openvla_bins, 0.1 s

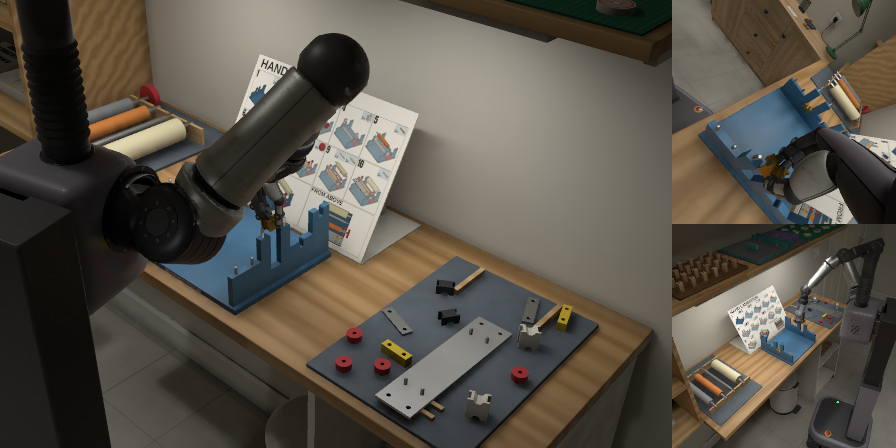R -113 -8 1456, 15 91 39, -75 -15 64, 16, tips 12 24 104, 17 52 105, 3 53 105, -11 68 102. Base. Camera 1779, 2 -84 -54

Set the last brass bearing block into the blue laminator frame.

128 129 129 128 128 128 2 128 128 128 128 128 128 128 128 128 128 128 128 128 128 128
